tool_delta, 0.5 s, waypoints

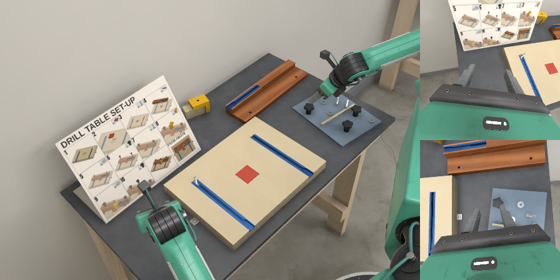R 300 1068 1219, -42 84 34, 64 1 77, 46. L -219 994 707, -30 67 68, 92 2 38, 70. Base. Camera 2013, -5 72 69, 100 7 0

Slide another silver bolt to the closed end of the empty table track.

R454622503501504499500 L500500500 B500500500
